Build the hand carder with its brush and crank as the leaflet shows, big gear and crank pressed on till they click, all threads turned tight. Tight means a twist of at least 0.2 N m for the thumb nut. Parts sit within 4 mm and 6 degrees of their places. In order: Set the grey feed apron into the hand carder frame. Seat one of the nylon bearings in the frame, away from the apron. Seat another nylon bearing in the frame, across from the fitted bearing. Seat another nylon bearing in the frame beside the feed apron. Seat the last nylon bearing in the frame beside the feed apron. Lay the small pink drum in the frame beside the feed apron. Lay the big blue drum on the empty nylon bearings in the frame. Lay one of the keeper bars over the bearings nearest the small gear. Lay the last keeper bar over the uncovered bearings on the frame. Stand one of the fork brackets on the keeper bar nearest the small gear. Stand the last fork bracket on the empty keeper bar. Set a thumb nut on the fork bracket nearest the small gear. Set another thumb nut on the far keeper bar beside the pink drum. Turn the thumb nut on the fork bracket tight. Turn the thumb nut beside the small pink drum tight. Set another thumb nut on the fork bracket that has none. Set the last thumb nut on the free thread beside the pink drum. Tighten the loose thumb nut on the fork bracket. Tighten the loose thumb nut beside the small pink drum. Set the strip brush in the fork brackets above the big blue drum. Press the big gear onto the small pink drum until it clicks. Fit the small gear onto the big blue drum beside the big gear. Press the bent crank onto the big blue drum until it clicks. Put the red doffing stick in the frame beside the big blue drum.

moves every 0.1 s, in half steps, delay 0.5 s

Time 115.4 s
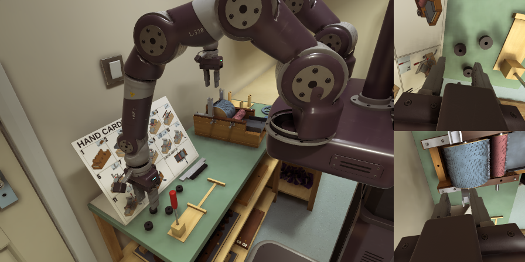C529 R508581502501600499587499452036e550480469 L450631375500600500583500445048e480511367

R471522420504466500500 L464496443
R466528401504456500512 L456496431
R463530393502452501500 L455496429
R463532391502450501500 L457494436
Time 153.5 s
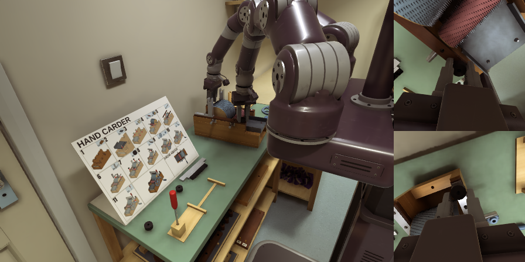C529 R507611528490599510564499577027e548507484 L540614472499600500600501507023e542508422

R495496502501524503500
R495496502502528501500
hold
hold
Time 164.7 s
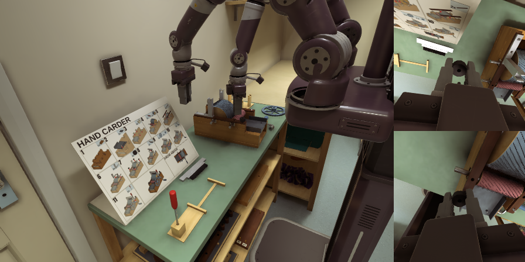C529 R536602473500600499498501600025e565481471 L483582462499600500548500588024e526483426

B500478500
B500489500
hold
hold
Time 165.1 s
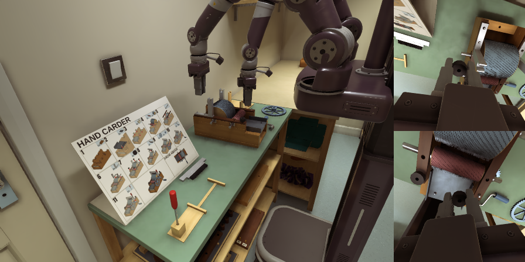C529 R550602494500600499498501600025e579481492 L497582483499600500548501588024e540483447

hold
hold
hold
hold
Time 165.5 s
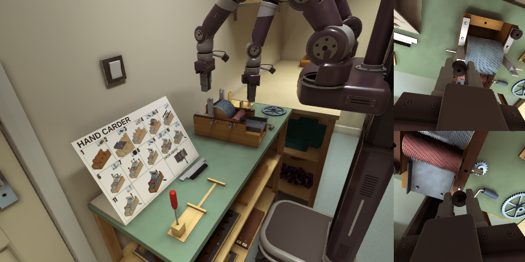C529 R556602503500600499498501600025e584481501 L503582492499600500548501588024e545483456

hold
hold
R507512498 L491516505
R512526498502502501500 L481538514
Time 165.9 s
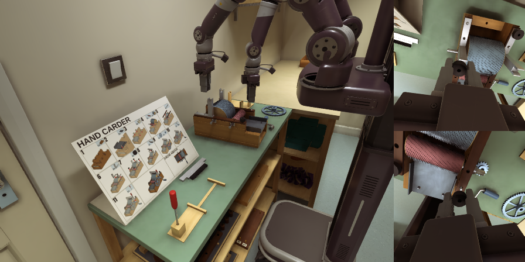C529 R555602502500600499498501600025e584481501 L502582491499600500548500588024e545483456

R508530501 L472558523500500500500
R504524501500500500500 L466570527501500498500
R504514500 L463576528
L466572525500500500500
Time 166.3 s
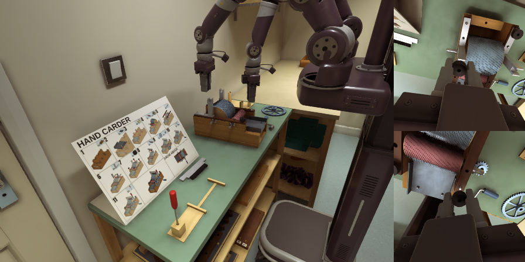C529 R555602502500600499498501600025e584481501 L502582492499600500548500588024e545483456

L478558517
L490542509
R503498499 L499522504
hold
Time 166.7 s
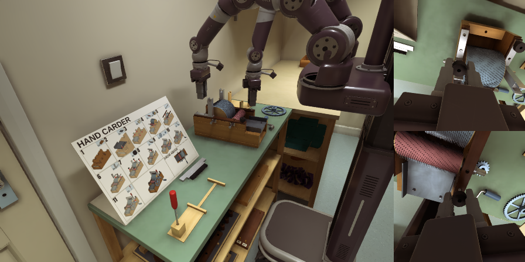C529 R557608502500600500498500600025e582485501 L496594496501600500548500588024e539494461

hold
hold
hold
R504502501500466500500 L503500499502462501500
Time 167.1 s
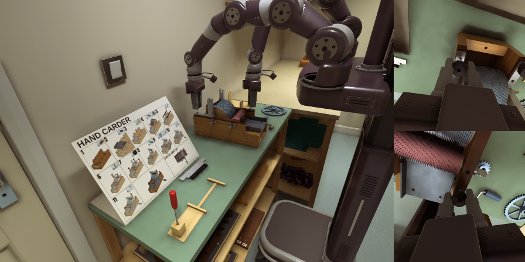C529 R557608502500600500498500600025e582486501 L491607500501600499548500588024e533508465

R506506502502432501500 L504504500503424499500
R504508501502420501500 L504506500503408499500
R503508499500426500500 L503508499500414500500
R503506499500452500500 L503506499500446500500
R502506501500484500500 L502504501
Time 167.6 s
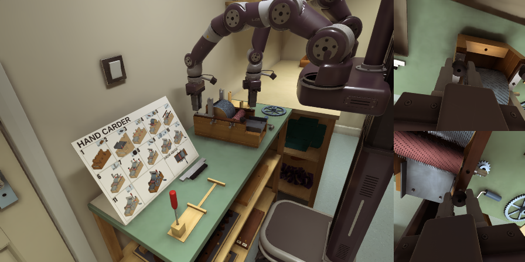C529 R557608502500600500498500600025e582486501 L491608500501600499548500588024e533509465

R501504498500508500500 L500502500500508500500
R499502497500522500500 L498502499500520500500
R496500499500526500500 L497502501500522500500
R496500500500526500500 L499502502500522500500
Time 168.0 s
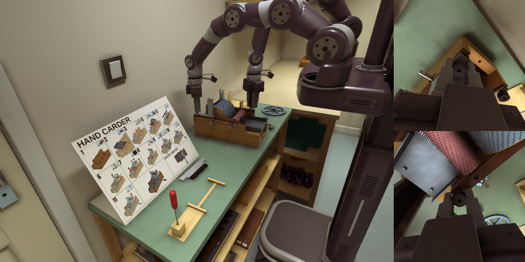C529 R557610502500600500448500585025e581487501 L491610500501600500489500599024e533510465

R499500502499526502500 L502502501499524502500
R501500503501526503500 L504500500499524502500
R500502500501526503500 L504500500500524500500
R500502500500528500500 L503502499500524500500
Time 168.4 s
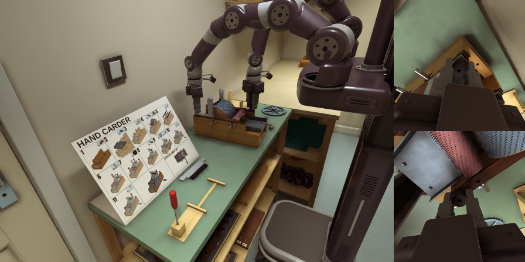C529 R557611502500600500448500585025e580488501 L490611500501600501488499599024e533511465

R500502500500538500500 L501502498500532500500
R500504500499548502500 L503502499500542500500
R500504500499552502500 L503502499500546500500
R500504500500550500500 L503502499500542500500
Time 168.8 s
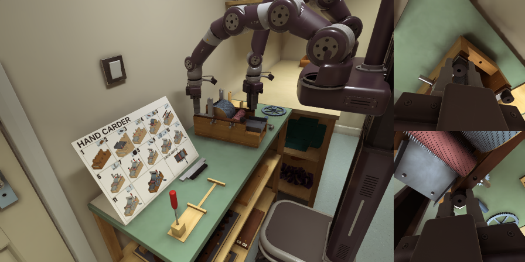C529 R557612502500600500465500594024e580489501 L490611500500600500505500600024e533511465

R500504500500532500500 L503502499500526500500
L503502499500510500500
hold
hold
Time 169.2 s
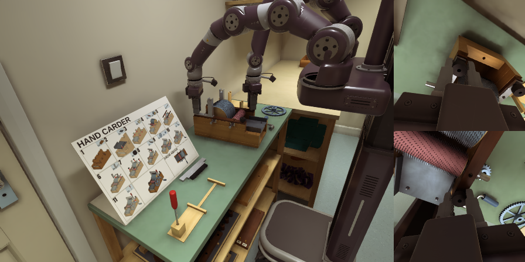C529 R557612502500600500492500600024e580489501 L490612500500600500529500596024e533512465

R500498500 L500498500
hold
hold
hold
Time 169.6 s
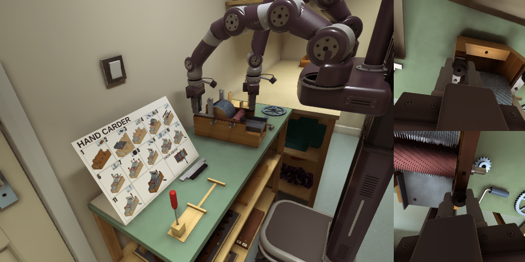C529 R557612502500600500516500599024e580489501 L490612500501600500549499587024e533512465

L503498499500500500500
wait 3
R503498499500500500510 L503498499500500500510
R503498499500500500503 L503498499500500500503
R498500499 L497498501
R483504504 L484500509
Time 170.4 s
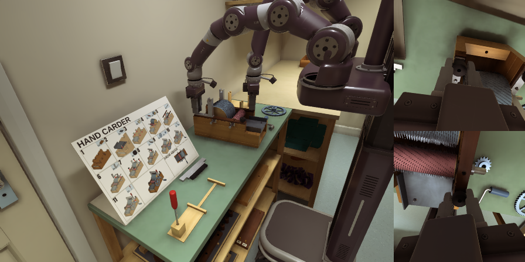C529 R557612502500600500516500599024e580489501 L490612500501600500549499587024e533512465

R473506504 L473504513
R478504500 L480504507
R497500492 L495500496
R521498491 L517498485
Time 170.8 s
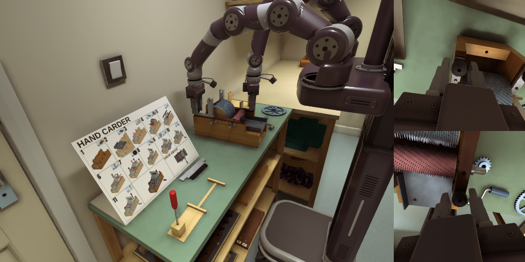C529 R557612502500600500516500599027e580489501 L490612500501600500549499587034e533512465

R539498489 L533498476
R551498486 L544498470500500500500
R545496490 L541498473
R529498498500500500500 L529498488
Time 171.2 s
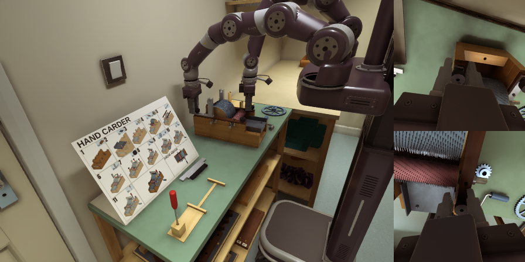C529 R552613503501600500516500599027e578491501 L486613502501600500549499587028e531517466

R507498509 L513498505
R484500513 L489498517
R467500513 L470498522
R456500513 L462498526
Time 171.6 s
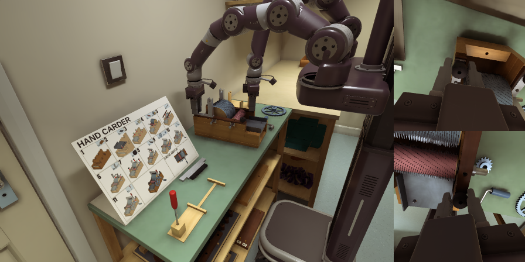C529 R558613502500600500516500599028e580489500 L491613500501600501548499587028e533511465

R457498511 L465498523
R476498501 L477498508
R495498491 L492498493
R521498485 L516498481
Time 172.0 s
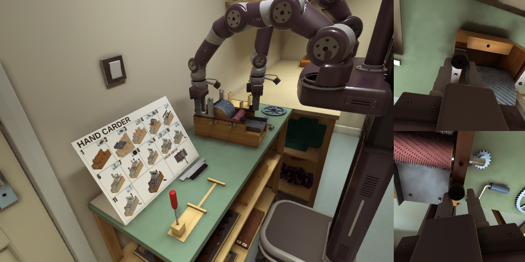C529 R560613502500600500515500599028e580489501 L494612499501600500548499587028e534510465

R537498487 L533496476
R548498487 L543496472
R545498490 L540496475
R530498499 L528498489
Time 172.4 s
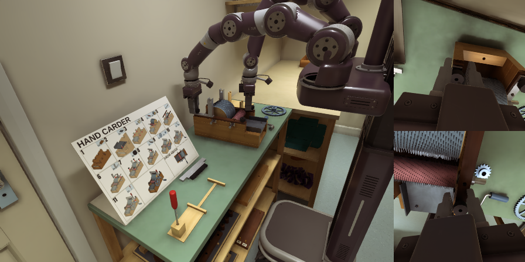C529 R552613503501600500516500599027e578491502 L486613503501600500549499587027e531517466

R509498510 L513498505
R482498512 L489500517
R465500512 L470500522
R454500512 L462498526
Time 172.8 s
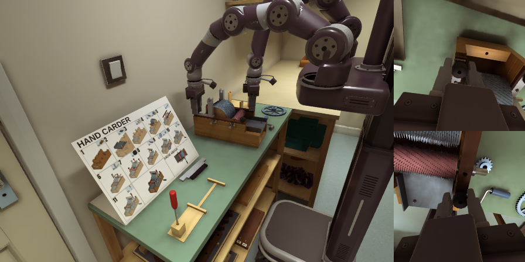C529 R558613502500600500516500599028e580489500 L491613499501600501548499587027e533511465

R457500511 L464498525
R477498499 L476498508
R495498491 L491498494
R520498488 L516498482
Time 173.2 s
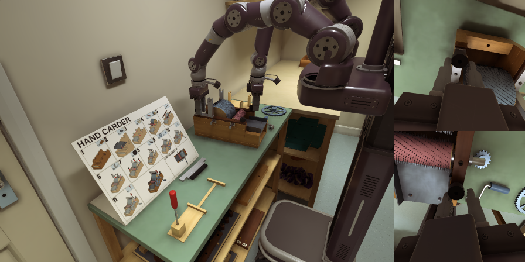C529 R560613502500600500516500599028e580489501 L494612499501600500548499587028e534510465

R539498488 L535496477
R547498489 L543498472
R545498490 L540498475
R528498500 L527496491
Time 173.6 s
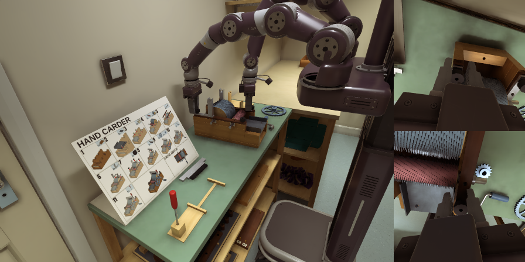C529 R552613503501600500516500599027e578491502 L486613503501600500549499587027e531517466

R510498508 L511498504
R482498512 L489498517
R465500512 L472500521
R456500513 L462498526
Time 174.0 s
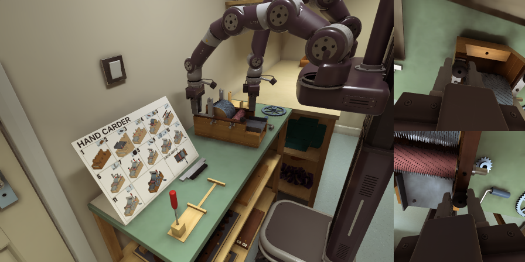C529 R558613502500600500516500599028e580489500 L491613499501600501548499587028e533511465

R457498511 L464498525
R476498501 L476498508
R495498491 L491498494
R520498487 L516498482
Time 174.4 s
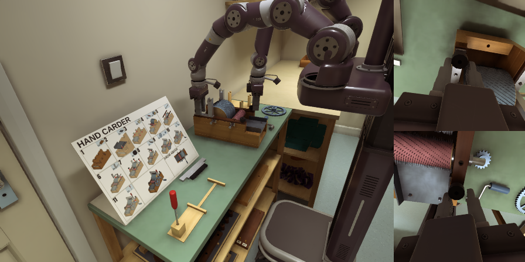C529 R560613502500600500516500599028e580489501 L494612499501600500548499587028e534510465

R539498488 L535496477
R547498489 L543496472
R546498488 L540496475
R528498500 L527498491
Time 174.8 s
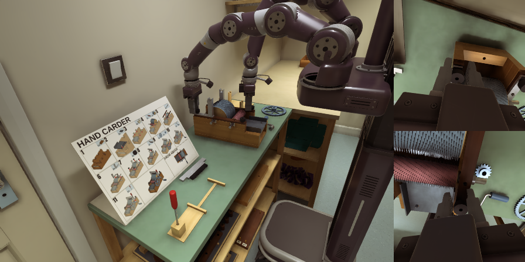C529 R552613503501600500516500599027e578491502 L486613503501600500549499587027e531517466

R510498508 L513498505
R482498512 L489498517
R465500512 L470500522
R454500512 L462498526
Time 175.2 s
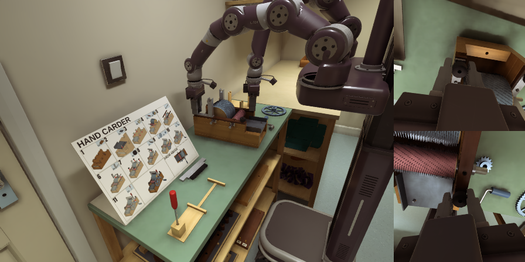C529 R558613501500600500516500599028e580489500 L491613499501600501548499587028e533510465

R459500512 L464498525
R473498502 L477498508
R495498491 L491498494
R520498487 L516498482
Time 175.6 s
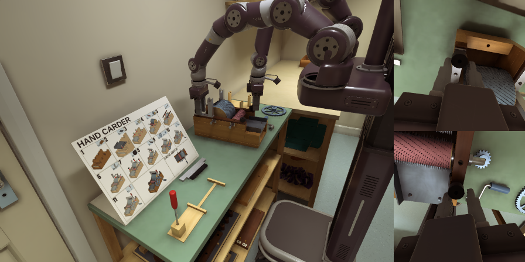C529 R561613502500600500516500599028e580489501 L494612499501600500548499587028e534510465

R540498486 L533496476
R550498488 L543496474
R545498490 L540498475
R527498496 L527498487
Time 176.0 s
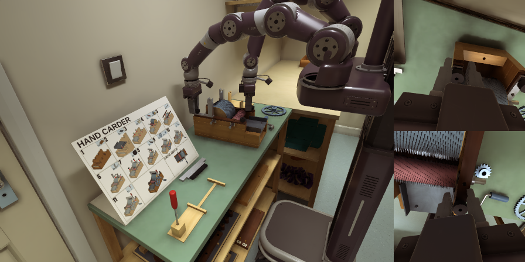C529 R552613503500600500516500599027e578491502 L486613503501600500549499587027e531517466

R512498503 L512498498
L503498503
hold
hold
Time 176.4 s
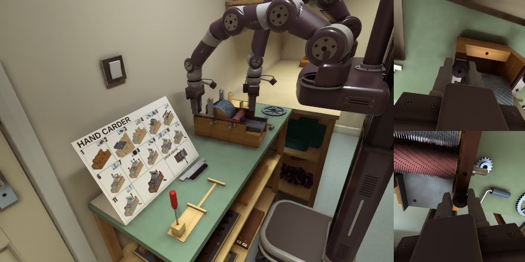C529 R558613502500600500516500599027e580489500 L491613499501600501548499587027e533511465

R502498501
hold
hold
R502500501 L503498503
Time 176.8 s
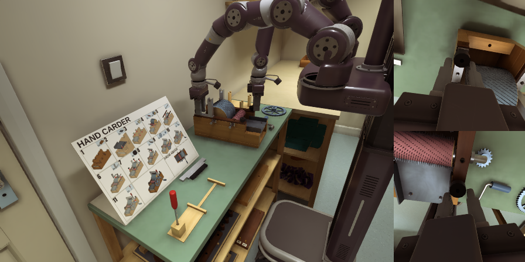C529 R562613501500600500516500599027e581489500 L495612498501600501549499587027e534509464

R502500505 L504498506
R493498508 L496498511
R475498509 L480498518
R457498511 L464498525
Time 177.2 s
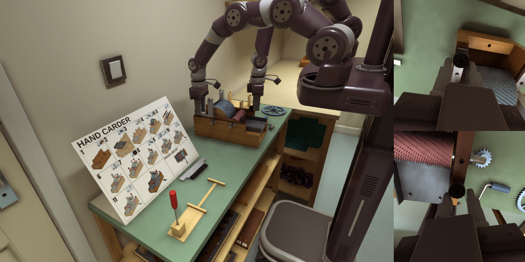C529 R562613501500600500516500599027e581489501 L495612498501600501549499587027e534509464

R452498513 L459498529
R465498508 L469498520
R484498496 L482498502
R506498490 L503498488
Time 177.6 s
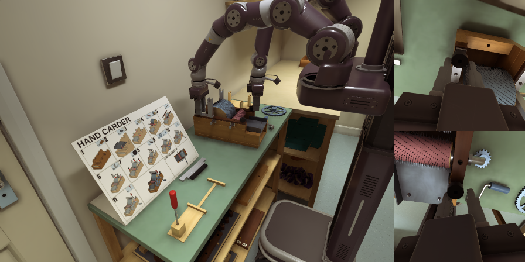C529 R561613502500600500516500599028e581489501 L494613499501600500548499588028e534509465

R529498488 L523496481
R539498489 L534496479
R543498489 L540496475
R532498495 L532496485
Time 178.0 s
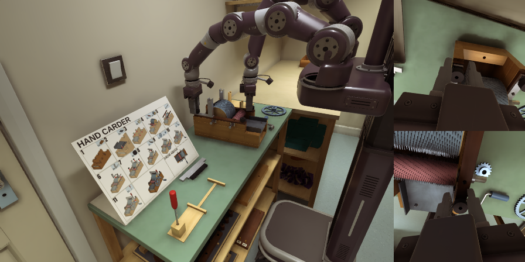C529 R553613503501600499516500599028e578491502 L487613503501600500548499587027e531517466

R519498505 L520498499
R498498510 L502500512
R480498512 L484500518
R468498511 L475498520
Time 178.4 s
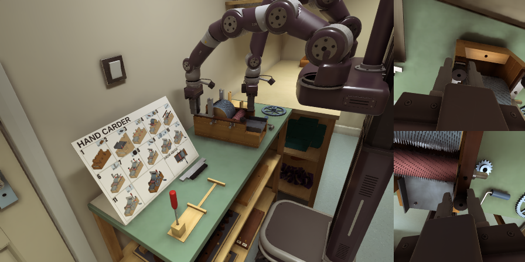C529 R556613502500600500516500599028e580490500 L489613500501600501548499588028e532512465

R466500510 L472498523
R474500505 L478498513
R487498495 L487498499
R506498490 L503498488
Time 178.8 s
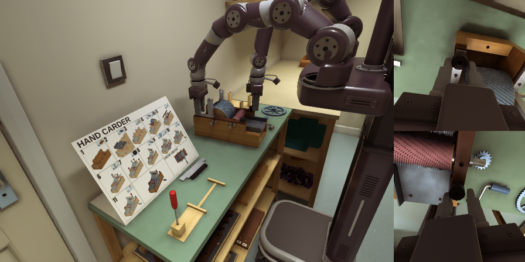C529 R560613502500600500516500599028e581489501 L493612499501600501548499587028e534510465

R521498489 L517496483
R534498490 L530496479
R536498491 L532498478
R529498497 L527498487
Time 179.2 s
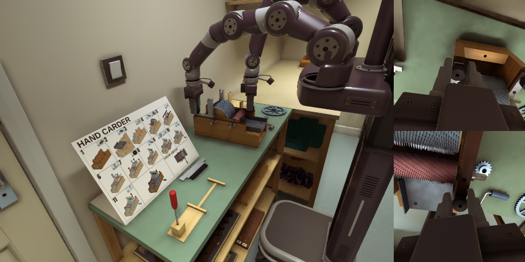C529 R554613503500600500516500599027e579491502 L488612502501600500549499587027e531515466

R517498505 L519498501
R497498512 L504498512
R480498512 L484498518
R470500510 L474498522
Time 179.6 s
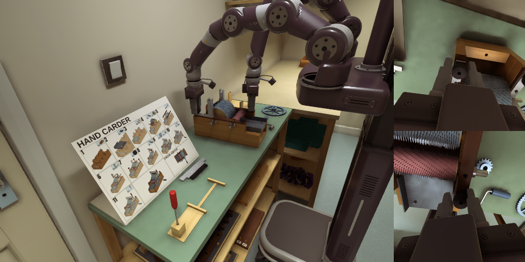C529 R557613502500600500516500599028e580490500 L490613500501600501548499587028e532512465

R465500512 L472498523
R474498505 L478498513
R486498497 L487498501
R506498490 L503498488
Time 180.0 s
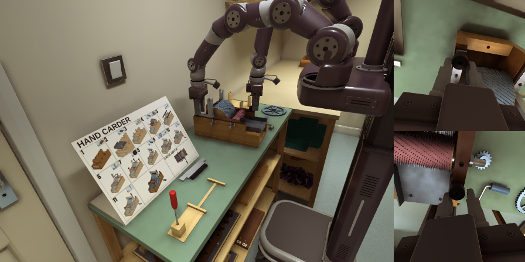C529 R560613502500600500516500599028e581489501 L494613499501600500548499587028e534510465

R524498488 L518496481
R534498490 L530496479
R536498491 L532496478
R529498497 L527498487
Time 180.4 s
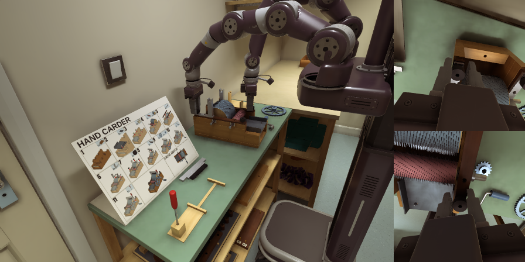C529 R554613503500600500516500599027e579491502 L488613502501600500549499587027e531515466

R515498506 L519498501
R496498511 L502498512
R480500512 L484498518
R470500512 L475498520
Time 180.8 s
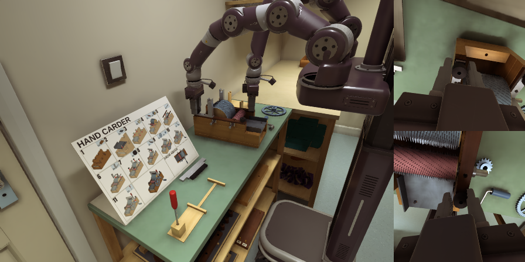C529 R557613502500600500516500599028e580490500 L490613500501600501548499587028e532512465

R467500513 L472498521
R474498505 L478498513
R484498496 L487498501
R502498490 L503498488
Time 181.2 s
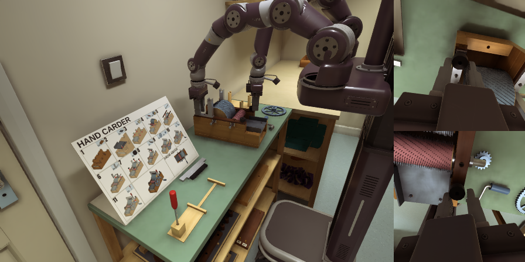C529 R560613502500600500516500599028e581489501 L493613499501600500548499587028e534510465

R521498489 L517496483
R537498489 L529496481
R539498488 L534498479
R533498494 L527498485
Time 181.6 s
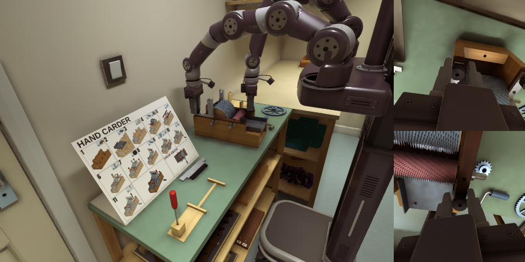C529 R554613503501600500516500599028e579491502 L488612502501600500549499587027e531515466

R520498499 L515496495
L506498502
R501500503
R501500503
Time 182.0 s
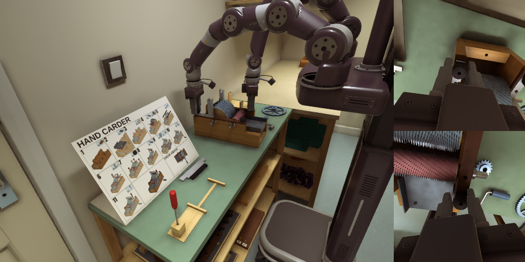C529 R556613502499600500516500599028e580490500 L490613500501600501548499587028e532512465

hold
hold
hold
hold
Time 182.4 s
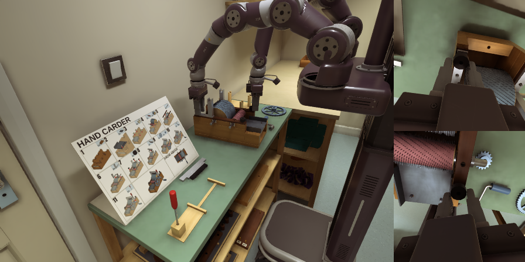C529 R561613501500600500516500599028e581489500 L494612498501600501549499587027e534509465

L503496499
hold
hold
L504498501
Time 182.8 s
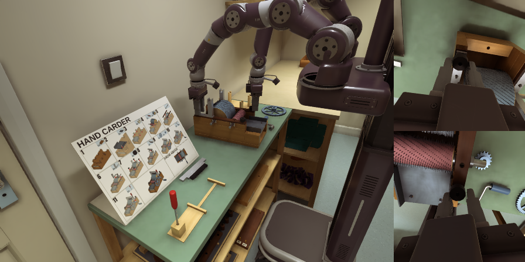C529 R560613502500600500516500599027e581489501 L493613499501600501549499587027e534510465

R503498503 L505498504
R502498507 L504498506
R491498507 L494498510
R477498510 L483498517
R465498512 L472498521
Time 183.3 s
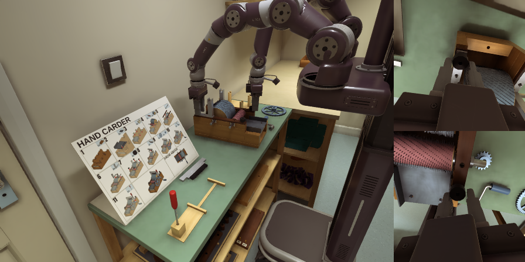C529 R560613502500600500516500599027e581489501 L493612499501600501549499587027e534509465

R463500511 L472498523
R474500507 L481498514
R491500501 L491498505
R512498496 L509498495
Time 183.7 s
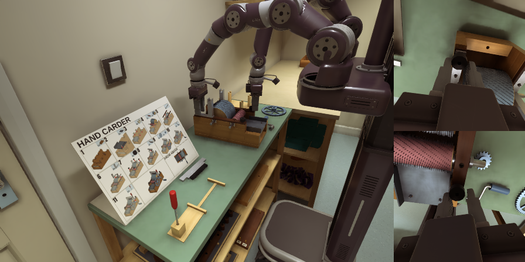C529 R560613502501600500515500599028e581489501 L493612499501600500548499587028e534510465

R526498495 L522498487
R523498496 L521496489
hold
hold
